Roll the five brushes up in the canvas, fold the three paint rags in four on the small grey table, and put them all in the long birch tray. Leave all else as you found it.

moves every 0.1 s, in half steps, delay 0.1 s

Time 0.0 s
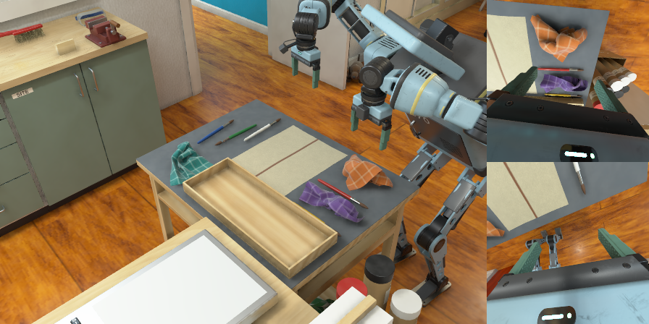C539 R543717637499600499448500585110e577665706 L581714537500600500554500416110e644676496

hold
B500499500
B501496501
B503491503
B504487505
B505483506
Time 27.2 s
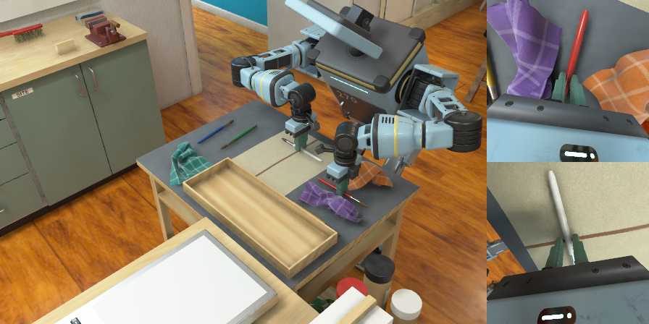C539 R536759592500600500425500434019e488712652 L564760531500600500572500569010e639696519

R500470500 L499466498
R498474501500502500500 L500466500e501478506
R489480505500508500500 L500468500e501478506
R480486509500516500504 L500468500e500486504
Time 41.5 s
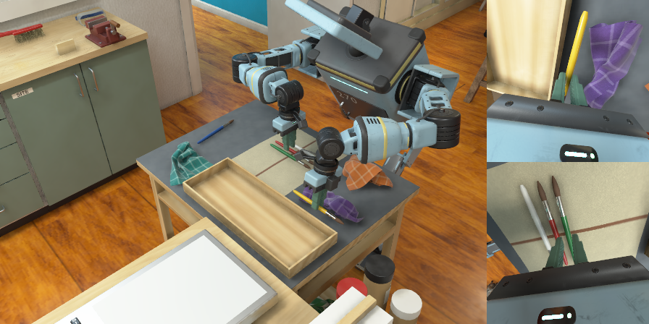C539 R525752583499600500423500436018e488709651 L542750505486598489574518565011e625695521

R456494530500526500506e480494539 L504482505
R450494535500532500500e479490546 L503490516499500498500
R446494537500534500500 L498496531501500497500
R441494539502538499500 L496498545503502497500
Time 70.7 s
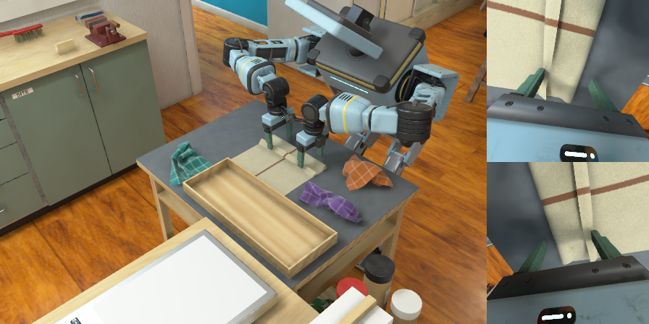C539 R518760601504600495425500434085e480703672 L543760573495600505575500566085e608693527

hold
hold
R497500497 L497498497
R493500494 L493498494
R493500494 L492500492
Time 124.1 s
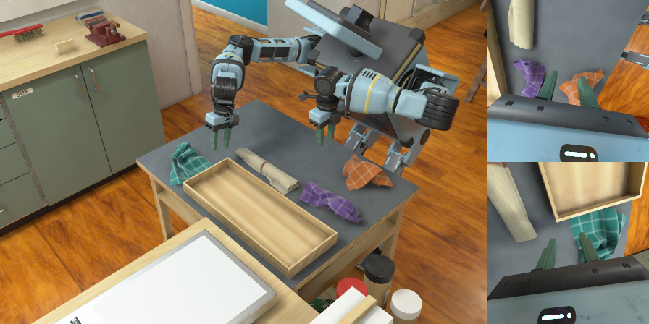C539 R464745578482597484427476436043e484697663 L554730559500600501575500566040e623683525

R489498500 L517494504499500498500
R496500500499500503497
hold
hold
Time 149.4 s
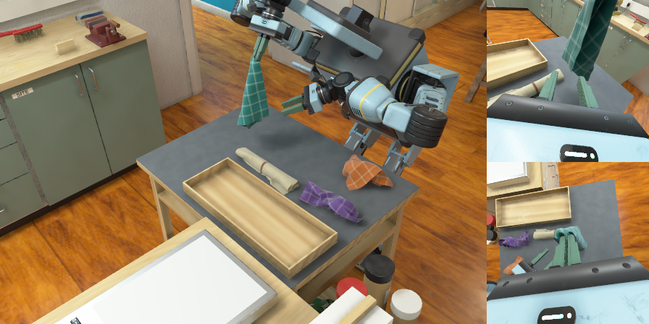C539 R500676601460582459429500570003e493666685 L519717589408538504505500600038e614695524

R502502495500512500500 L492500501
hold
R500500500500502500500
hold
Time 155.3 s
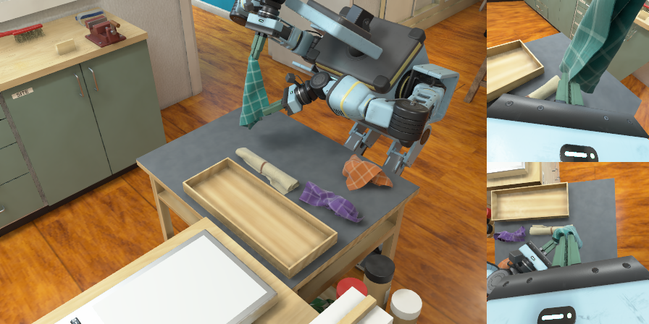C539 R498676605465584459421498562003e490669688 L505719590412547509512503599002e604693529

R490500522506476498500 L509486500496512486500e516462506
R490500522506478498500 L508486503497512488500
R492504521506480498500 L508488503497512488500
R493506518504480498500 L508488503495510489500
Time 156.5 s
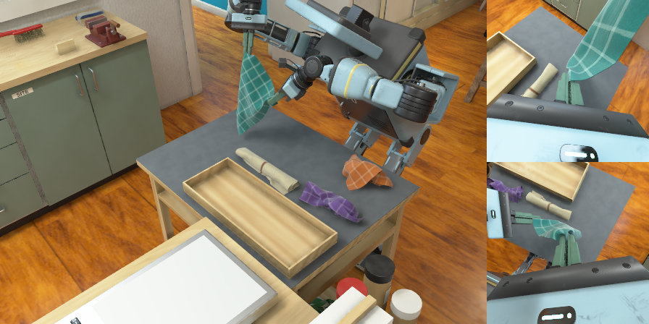C539 R492680618489590458402496518003e484679700 L510711593432569525538503593002e608680532

R497512519506478499500 L510492509497512488500
R498514520506478499500 L510492509495510489500
R498514520506480498500 L509492507495510489500
R498514520504480498500 L508492509497512488500
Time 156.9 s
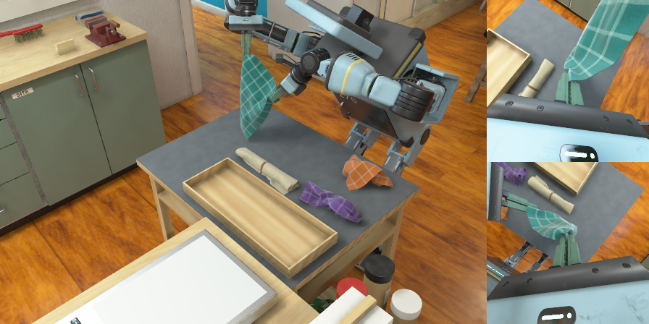C539 R492683623496592461400496502003e483682703 L512709594441576528545502589002e606680534

R497514519504480498500 L508492509497512488500
R497518519506480498500 L510494509495510489500
R500518520506480498500 L511494510495510489500
R500518520506480498500 L509494511497512488500
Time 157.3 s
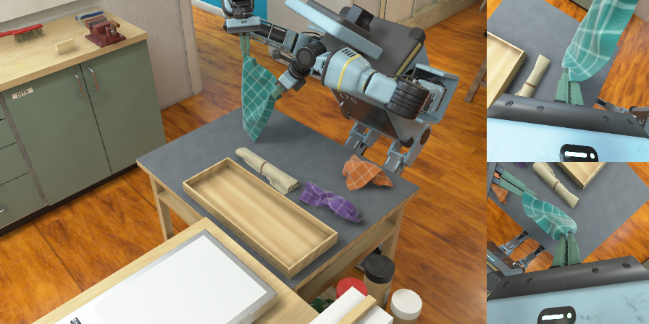C539 R491686627503593464401498486003e482685705 L515708596450581531553500585002e603679536

R500520520506478499500 L510496513497512488500
R500520520504478500500 L512496512497510488500
R502520521504480498500 L512494512497510488500
R502520521506480498500 L510496513495512489500
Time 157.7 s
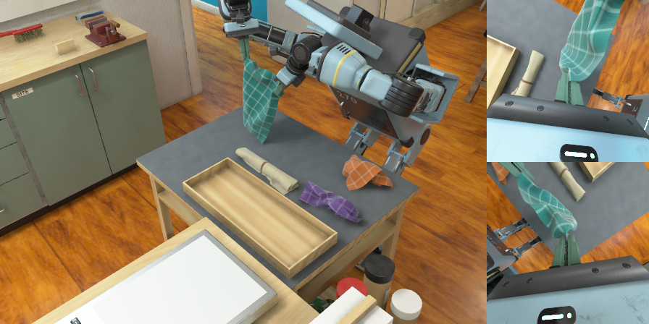C539 R491691631509594468404499471003e481689707 L517707599460586533560497580002e600678538

R502522519506480498500 L510496513495512489500
R502524519506478498500e500510515 L511496515497512488500
R505526522506478498500 L512496517496512486500
R505528522506476499500 L511496519496512486500
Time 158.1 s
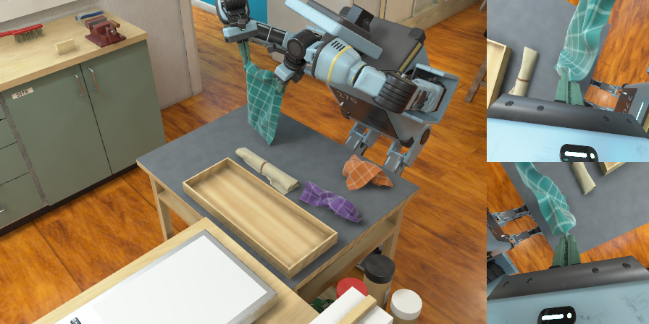C539 R491696636515595474410502456003e481692710 L519706602471590534566493575002e596677542

R505530522506476499500 L511496519494514487500
R504528520506476498500 L512498519494514487500
R504526520506478498500e501508513 L512498517497512488500
R505522517504482498500e504500514 L508498514498510490500
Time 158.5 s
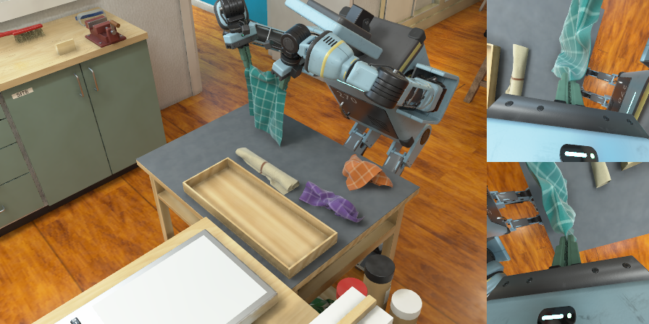C539 R492702640520596481420506441003e480695712 L522705607484593533572489568002e591676547

R504516514504486498500e505498515 L507498510499508492500
Re502498504 L502498506
L501500502499500498500
hold
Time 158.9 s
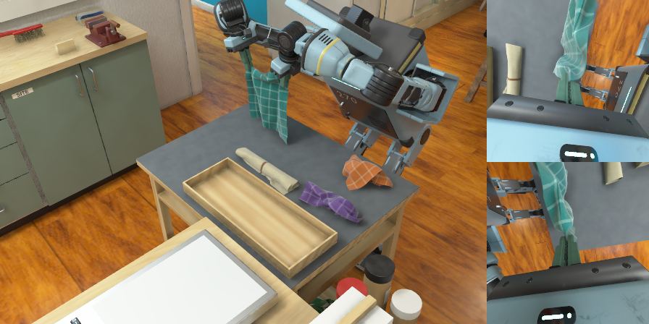C539 R493705643523596485425508434003e481695715 L523705608490594533575486565002e589676549

R500500500
hold
hold
hold
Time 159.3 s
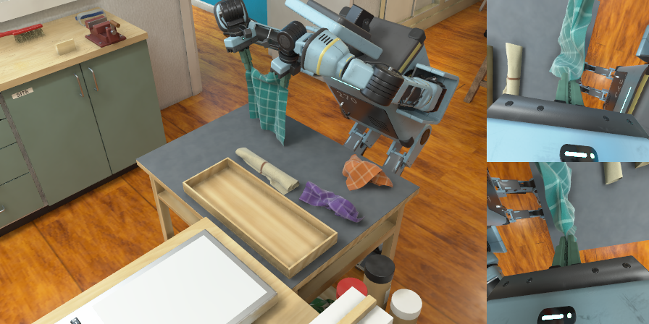C539 R493705643522596485425508435003e481695715 L523705608490594532574486565002e589676550

hold
hold
hold
hold
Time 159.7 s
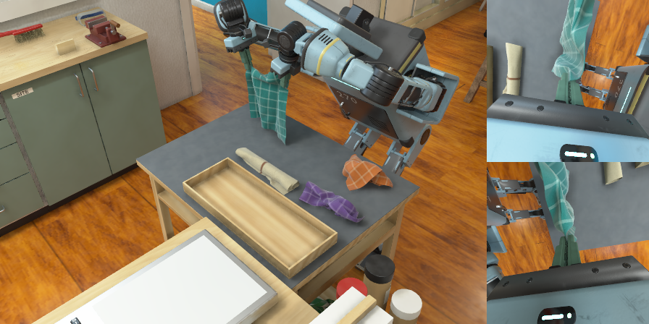C539 R493705642522596485425508435003e481695715 L523705608490594532574486565002e589676550

hold
hold
hold
hold
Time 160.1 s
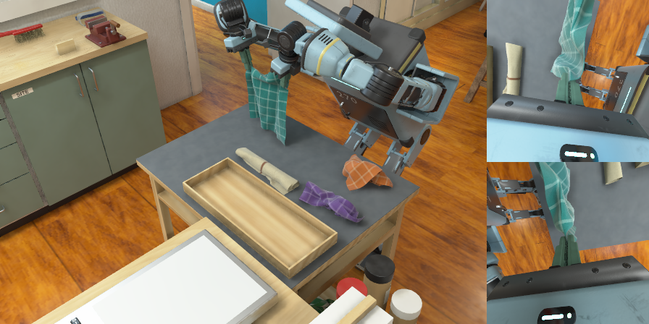C539 R493705642522596485425508435003e481695715 L523705608490594532574486565002e589676550

hold
hold
hold
hold
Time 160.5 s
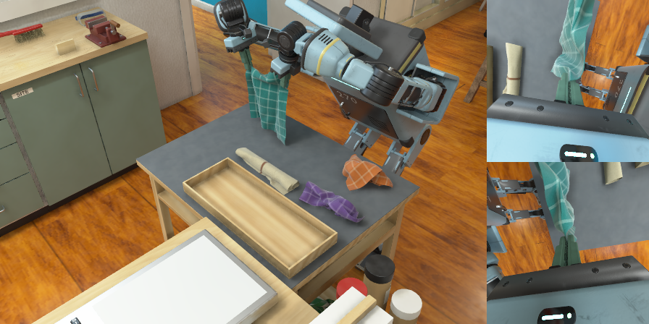C539 R493705642522596485425508435003e481695715 L523705608490594532574486565002e589676550

hold
hold
hold
hold
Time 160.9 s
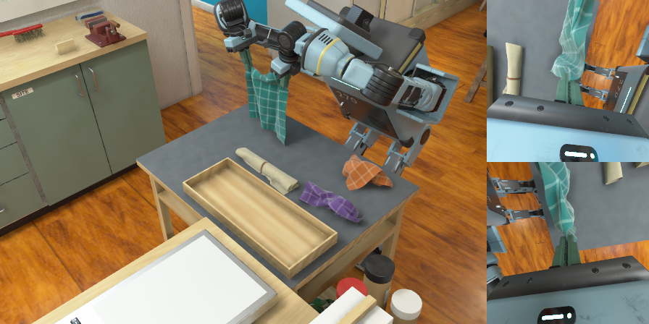C539 R493705642522596485425508435003e481695715 L523705608490594532574486565002e589676550

hold
hold
hold
hold
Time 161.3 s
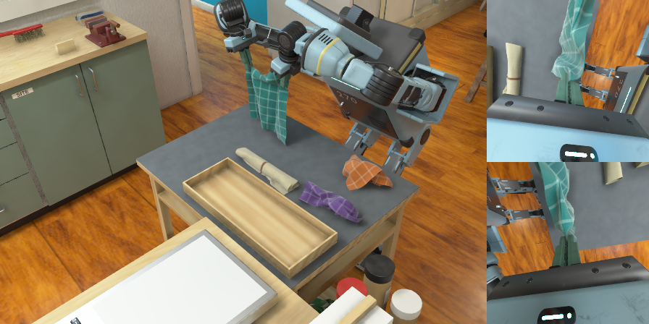C539 R493705642522596485425508435003e481695715 L523705608490594532574486565002e589676550

hold
hold
hold
hold
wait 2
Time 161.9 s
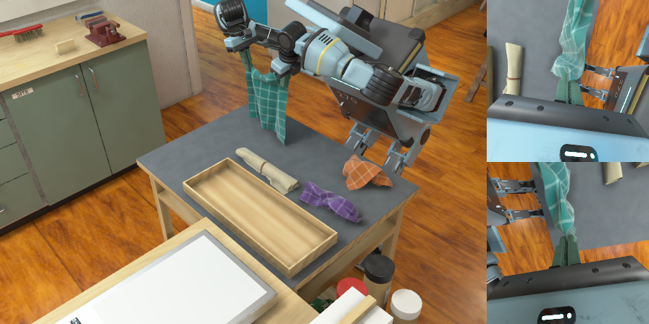C539 R493705642522596485425508435003e481695715 L523705608490594532574486565002e589676550

hold
hold
R503500503498500501500 L503498503501502497500
R505502507 L506496504503502492500
R507502510499500503500 L511494504504500489500
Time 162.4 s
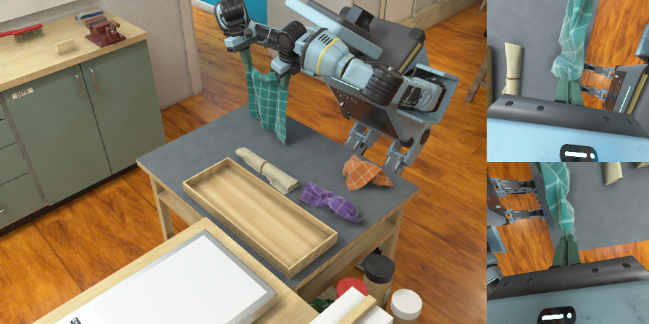C539 R493705643522596485425507435003e481696715 L523705609491594533575484565002e589676550

R507502512 L513492505504500489500
R510500513498500501500 L516490506505502487500
R511500515498500501500 L515490509506502484500
R511502515499500503500 L515490509507502482500
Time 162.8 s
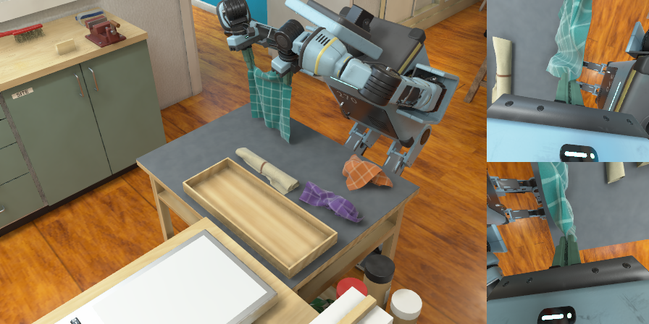C539 R496705646521596483424505435003e482696719 L526703610502593537573473563002e587676551

R510502513497498503500 L517490508508502483500
R509500511 L516490506506502484500
R509502511497500503500 L513492505506502484500
R507502510 L511494506507502486500
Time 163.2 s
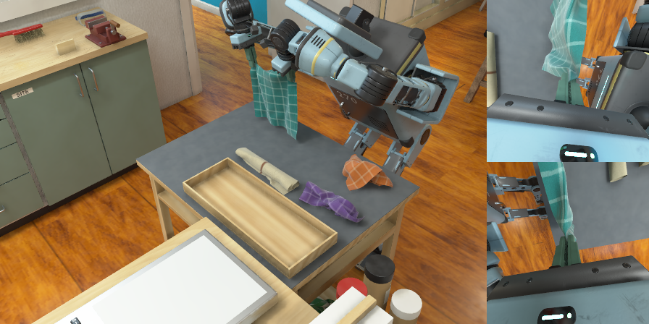C539 R497705648519597482425503434003e482697721 L529701612512590541570463561002e585677553

R505504507499500503500 L508496503503502488500
R497510497 L498504496
R487516490504500500500 L489514490497502497500
R480522485506500499500 L481524482494502501500
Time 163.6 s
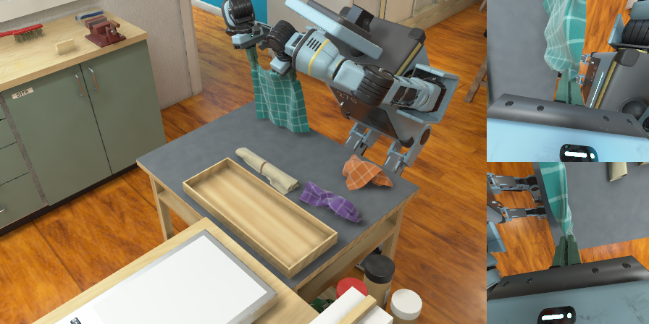C539 R497707649517597482425501434003e483698723 L530701612519588543568457559002e583678554

R477526482506500499500 L476526480492502501500
R476528480507500501500 L476528480493502503500
R475530478507500501500 L474530481493502503500
R474532476507500501500e493502479 L473532479490502502500
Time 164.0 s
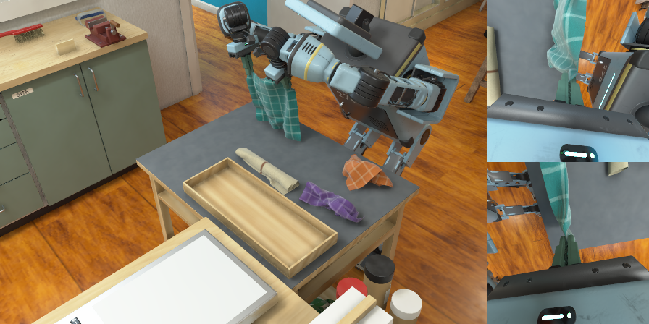C539 R492713645517598487425505434003e481699719 L525707607518591538569461560002e581680555

R473532479505500502500e495502483 L473532479488502503500
R473532479506500504500e494504481 L475532478489502505500
R473534479506500504500 L475532478489502505500
R473534477506498504500 L473534477489502505500
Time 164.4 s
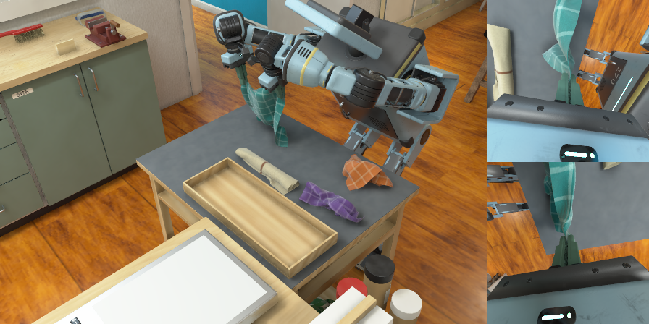C539 R486721639515599492425507435003e479700713 L519714602517594529571468562002e578683558

R473534477506498504500 L470534476490502507500
R472536475506500504500 L470536476488500507500
R472534475505500507500 L472536475488500507500
R473534477505500507500 L473534477488502507500
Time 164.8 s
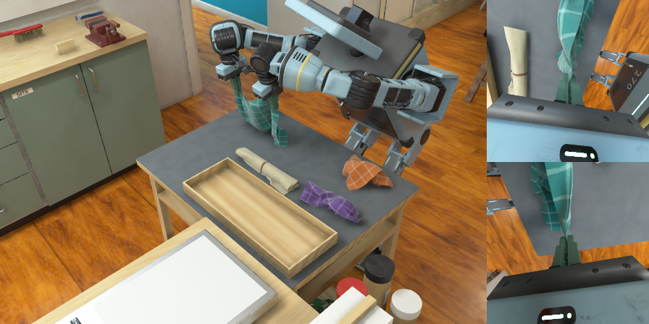C539 R481727635513599497425508435003e478702709 L513721597513597522573476564002e576685559

R473532479504500505500 L473532479488502507500
R477530482502500506500 L477528482490500507500
R482526484501500508500 L482524484491500504500
R485522485501498508500 L483524486491500504500
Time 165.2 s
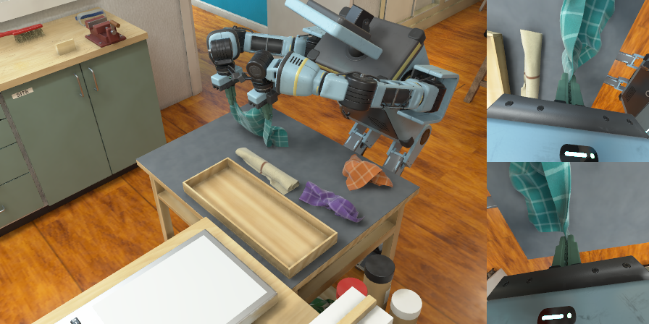C539 R475735630508600499424505435003e477704703 L508728592509599513574485565002e574687561

R485522485501498508500 L484524487491500504500
R484522487501500508500 L485522487493500503500
R486520489501500506500e499500494 L486518489493502505500
R490516491500500504500e499498494 L487514490493500505500
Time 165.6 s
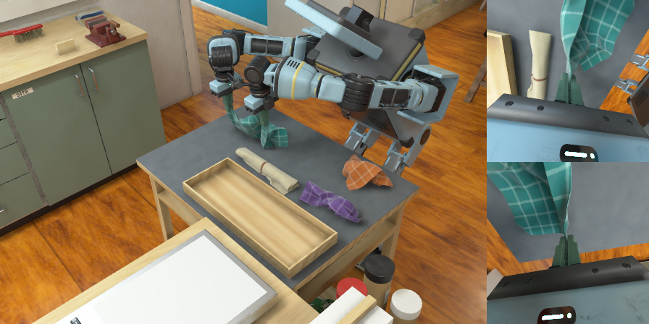C539 R472739627503600500425502434003e477705701 L505733589507599508575490566002e573688562

R491510493500500504500 L491512493494500502500
R494506496
hold
hold
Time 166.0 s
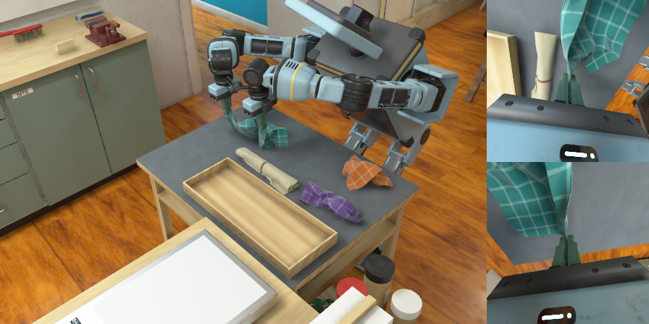C539 R470741626501600500425501434003e477705700 L503735588505600505575493566002e573689562

hold
R505490507 L506492504502500499500
R509480511499500498500 L512482508506500498500
R515470515498500494500 L517474510507500497500
R518466516498500494500 L521470513507500495500
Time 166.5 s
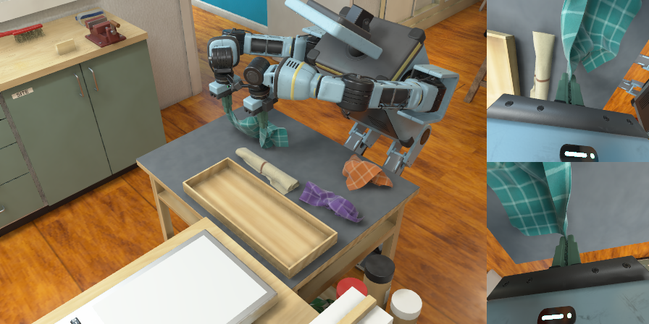C539 R471739627501600500425501434003e477705701 L504733589506600506575491566002e573688562

R520462520499500494500 L524466516508498494500
R521456524499500492500e507476521 L527462517508498494500
R523454523499500492500e510466522 L528462518509500496500
R524454525499500492500e509472520 L528460520511500495500
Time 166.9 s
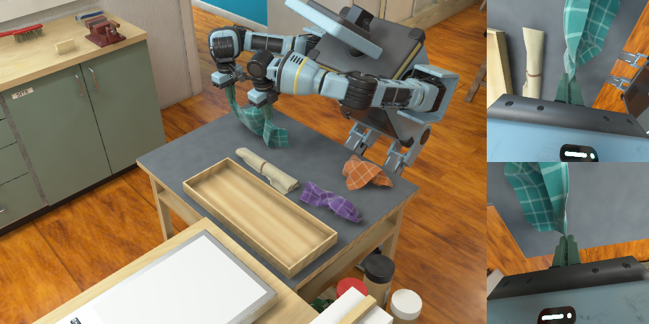C539 R476731631506600499425504434003e478702705 L509726592509599512574485565002e575686560

R524454525497500493500 L528460518510500493500
R524458525497500493500 L526462519510498493500
R526458524497500493500 L529462522512498493500
R528458525494502492500 L530460524513498490500
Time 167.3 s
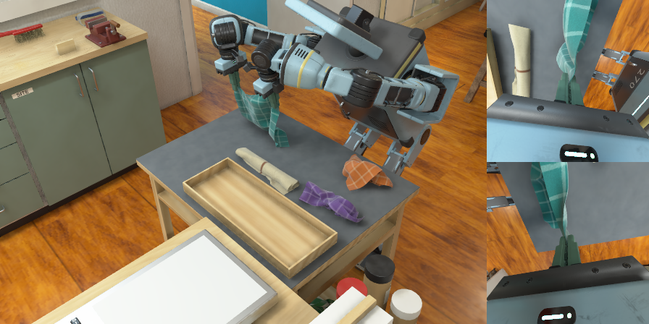C539 R481721637511599497425506434003e479697709 L515717597513597520573477564002e577683559

R533454525492502492500 L531458526515500489500e507486501
R534454527492500492500 L532458528515500489500
R532456528492500492500 L534458527515498489500
R531460526493500494500 L533460525515498489500
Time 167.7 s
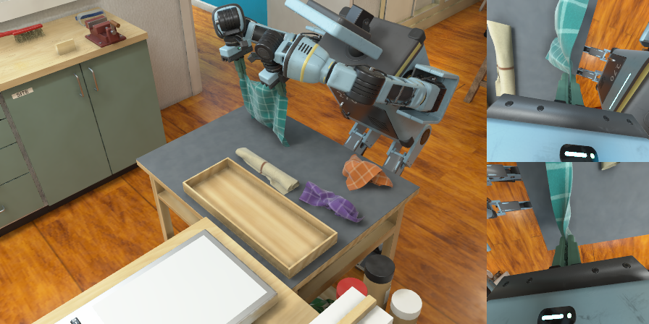C539 R488710643517598491425507434003e481695716 L523707603520593532570464561002e579680558

R530466524495500493500 L530466524513498490500
R529472522495500493500e510490524 L528474525511498491500
R525482522 L525484522509498492500
R521492519497502497500 L521490519508500492500
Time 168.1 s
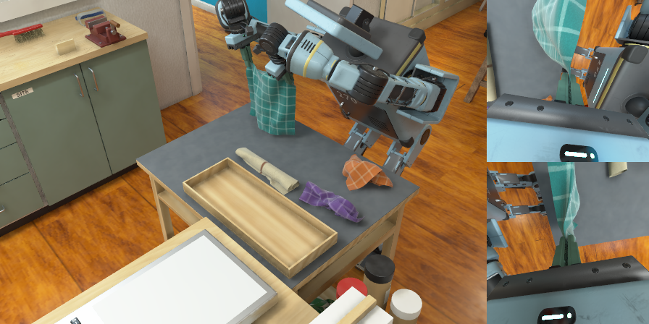C539 R494704648521597487425507434003e483694719 L529701608525588540567454559002e580679557

R520496515 L520494515508500492500
R518496516497500499500 L520496515506500493500
R518496516 L517498514506500493500
R517496514499500498500 L517498514504500494500
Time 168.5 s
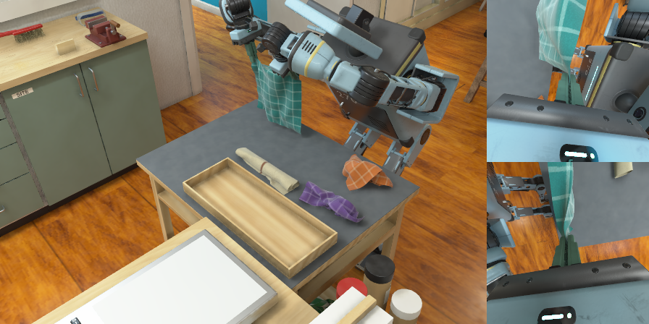C539 R498702652522596485425507435003e484694723 L533699612530585544564448556002e581680556

R514498511498500496500 L514498511505500496500
R510498509 L510498509503500497500
hold
hold
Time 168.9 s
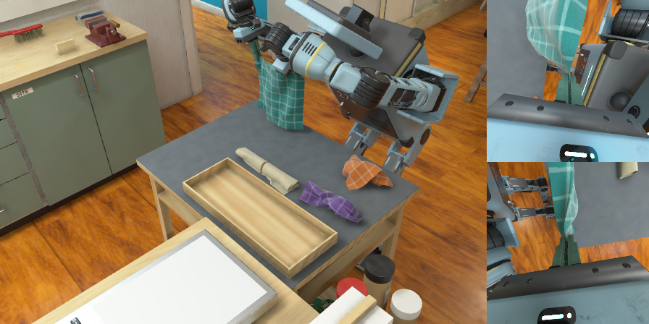C539 R501702655524596484425507434003e485695726 L536699615532582547562444555002e581681555

R500500500
hold
hold
hold
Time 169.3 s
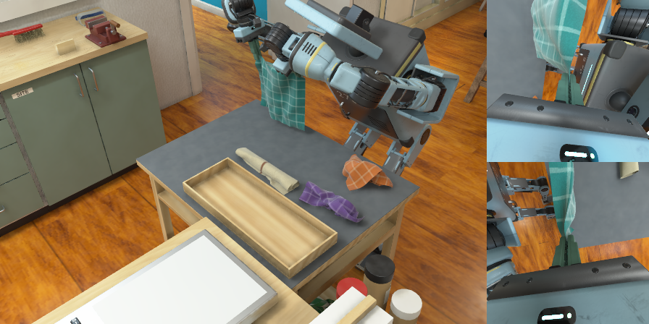C539 R502701655524596484425508434003e485695726 L536699615533582547562444555002e581681555

hold
hold
hold
hold
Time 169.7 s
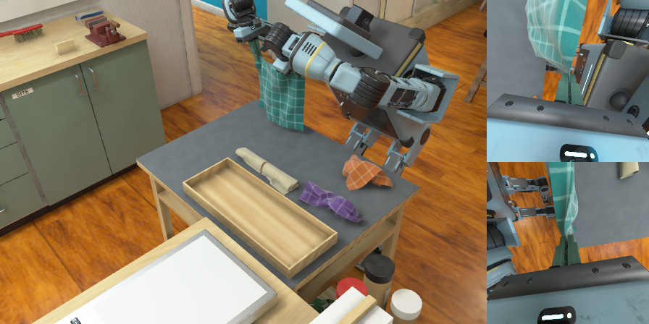C539 R502701655524596484425507434003e485695726 L536699615533582547562444555002e581681555

hold
hold
hold
hold
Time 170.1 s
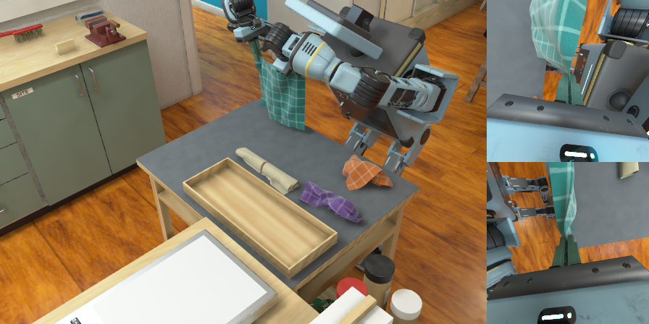C539 R502701655524596484425507434003e485695726 L536699615533582547562444555002e581681555

hold
hold
hold
hold
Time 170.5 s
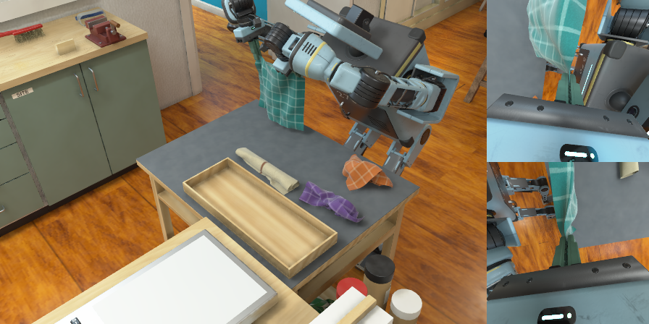C539 R502701655524596484425507434003e485695726 L536699615533582547562444555002e581681555

hold
hold
hold
hold
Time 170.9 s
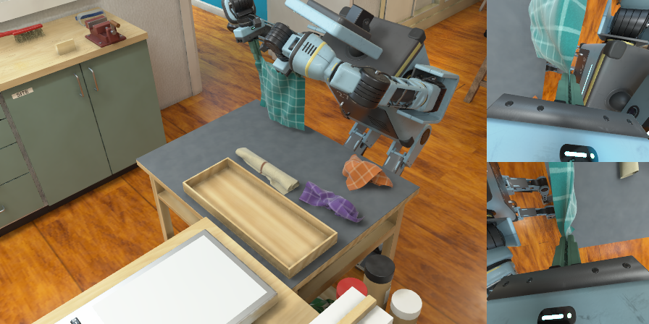C539 R502701655524596484425507434003e485695726 L536699615533582547562444555002e581681555

hold
hold
hold
hold
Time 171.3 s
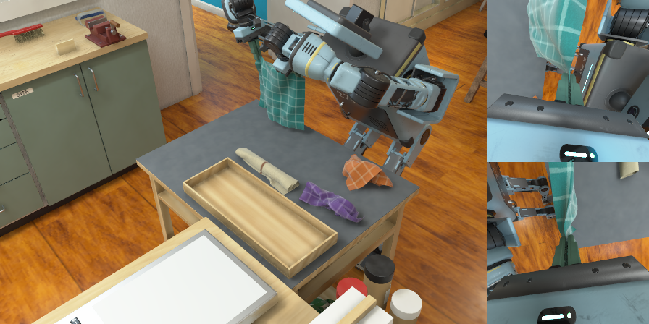C539 R502701655524596484425507434003e485695726 L536699615533582547562444555002e581681555

hold
hold
hold
hold
